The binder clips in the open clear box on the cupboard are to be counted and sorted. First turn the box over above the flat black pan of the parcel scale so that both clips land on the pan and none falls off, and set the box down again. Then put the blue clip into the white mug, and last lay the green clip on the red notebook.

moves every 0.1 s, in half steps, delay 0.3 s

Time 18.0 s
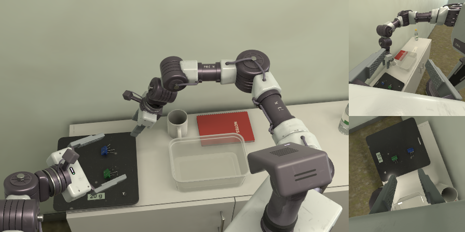C550 R458807494454589508505493600053e549736484 L461730409572532561548541422104e428733307

R451490525501504504500
R473494514
hold
hold
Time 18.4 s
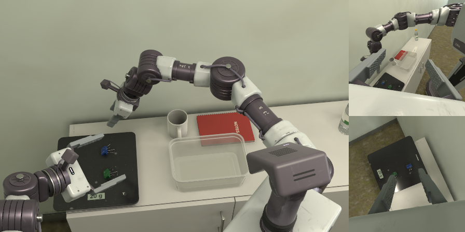C550 R441805501452587509509494599056e533735476 L461730409572532561548541422104e428733307

hold
hold
hold
hold
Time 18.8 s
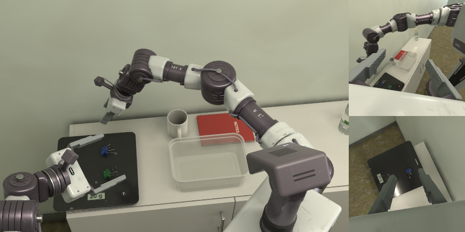C550 R438804502451587510510494599056e531735474 L461730409572532561548541422104e428733307

R506500498
R509500498
hold
hold
hold
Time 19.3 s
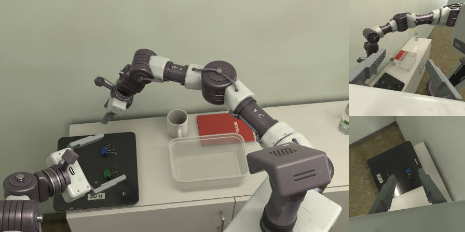C550 R438804502451587510510494599056e532735475 L461730409572532561548541422104e428733307

hold
R503500497 L503502497
R503508497e492510494 L504510499e499510506
R503522497e492524494 L504522499e499524506
R503536497e492538494 L503536500e499538508
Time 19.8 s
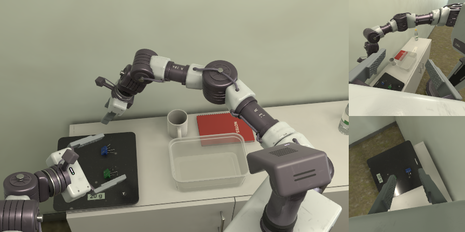C550 R439804502451587510510494599056e532735475 L461730409572532561548541422104e428733307

R504546499e491550495 L503546500e499548508
R504556499e492558496 L503554500e498552504
R504560499e492560496 L504558499e500554503
R504556499e492556496 L504556499e500552503
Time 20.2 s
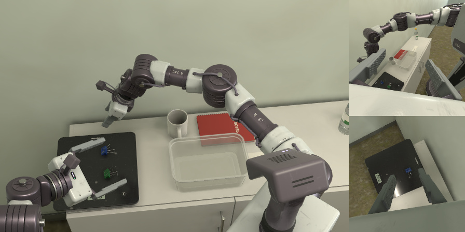C550 R439811502451587510510494599056e532741475 L461737409572532561548541422104e428740307

R504548499e492552494 L504550499e499548506
R504544499e492552494 L504546499e499546506
R503546497e491552495 L504546499e499548506
R503546497e491552495 L504546499e499548506
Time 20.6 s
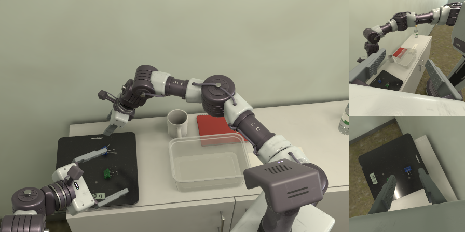C550 R439823502451587510510494599056e532752475 L461748409572532561548541422104e428751306

R503548497e491552495 L503550500e499550506
R504546499e492552494 L503548500e499548506
R504550499e493554495 L504550499e499550506
R504550499e493554495 L504548499e499550506
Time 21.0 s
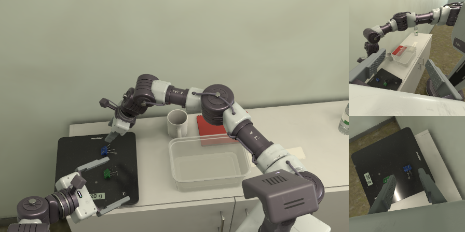C550 R439832502451587510510494599056e532762475 L461757409572532561548541422104e428760306

R503548497e491554495 L503548497e499550506
R503540497e492548494 L502542499e498544507
R503530497e492540494 L503530500e499536508
R502516499e492526494 L504518499e499524508
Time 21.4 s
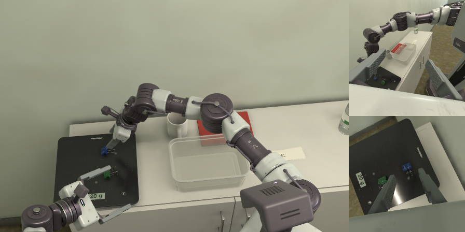C550 R439842502451587510510494599056e532772475 L461768409572532561548541422104e428770306

R504506499 L504506499e498512507
Le499500506
hold
hold
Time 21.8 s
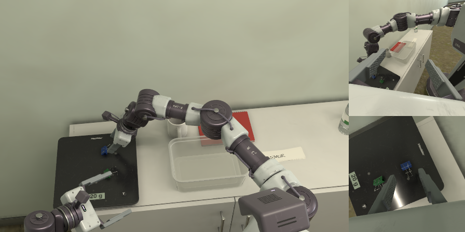C550 R439847502451587510510494599056e532777475 L461772409572532561548541422104e428776307

R502500499
R502502499
R493516501501500502500
R484532503
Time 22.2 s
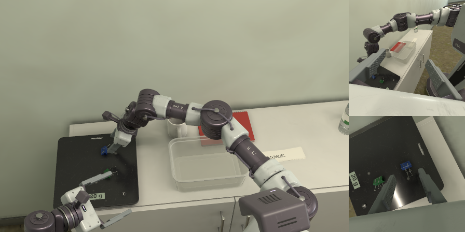C550 R439847502451587510510494599056e532777475 L461772409572532561548541422104e428776307

R477544503
R475542505501502502493
R481536502
R487526503500502500479
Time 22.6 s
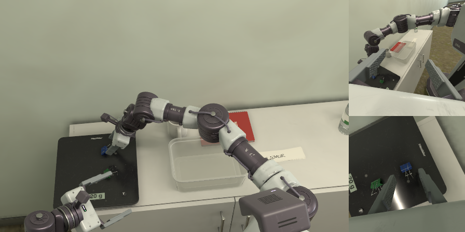C550 R436852503451586510510494599056e528781472 L461772409572532561548541422104e428776307

R496516501500500500500
R497508500
hold
hold
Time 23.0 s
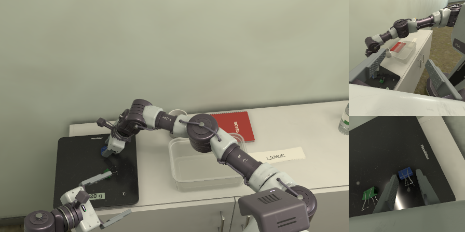C550 R432858504451586511511494599036e521785466 L461772409572532561548541422104e428776307

hold
R506498498500500500467
hold
hold
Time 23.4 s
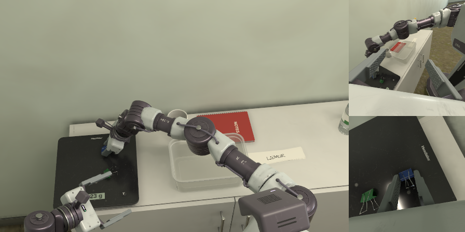C550 R431859504451586511511494599033e520786466 L461772409572532561548541422104e428776307

hold
hold
hold
hold
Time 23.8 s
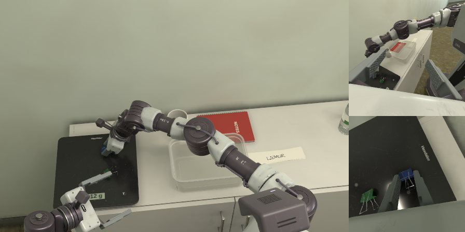C550 R431859504451586511511494599032e520786465 L461772409572532561548541422104e428776307

hold
hold
hold
R509498495
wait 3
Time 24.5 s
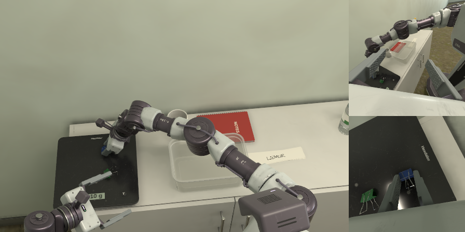C550 R431859504451586511510494599031e520785466 L461772409572532561548541422104e428776307

hold
R505478496
R509456498
R529436507500502500500
R554434515500502497500
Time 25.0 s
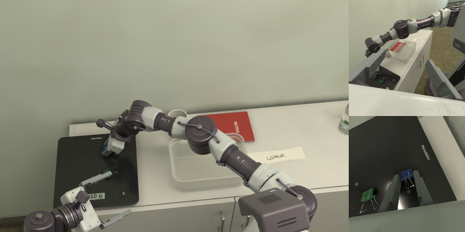C550 R432858504451586511510494599031e521785466 L461772409572532561548541422104e428776307

R578442529499502496500
R593456535498500491500
R603464540498500491500
R605466540498500491500
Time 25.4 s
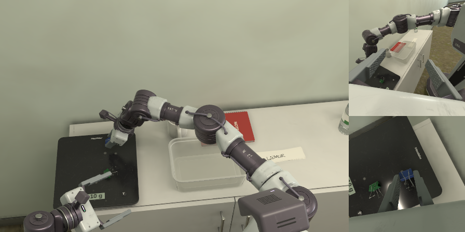C550 R440846507452587512512493599031e531777474 L461772409572532561548541422104e428776307

R608470541498502491500
R607474542498502491500
R607478542499502493500
R608482541499502493500
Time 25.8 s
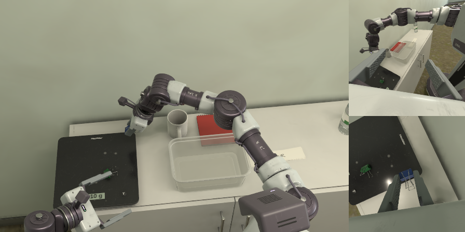C550 R460839515457590511512493599031e546771482 L461772409572532561548541422104e428776307

R608486541500502490500
R605492540500502490500
R592498536499502493500
R581504532499502493500
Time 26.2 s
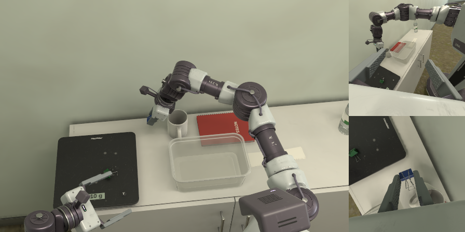C550 R481835524462592512513493599031e561768486 L461772409572532561548541422104e428776307

R563506523
R545506514500500497500
R526504507
hold
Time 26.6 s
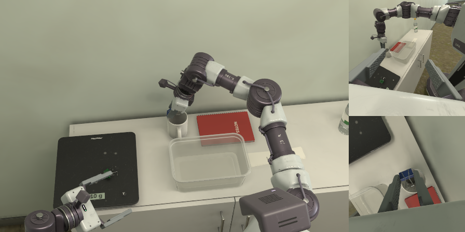C550 R496836531466593512514493599031e570768488 L461772409572532561548541422104e428776307

hold
hold
hold
R500496497
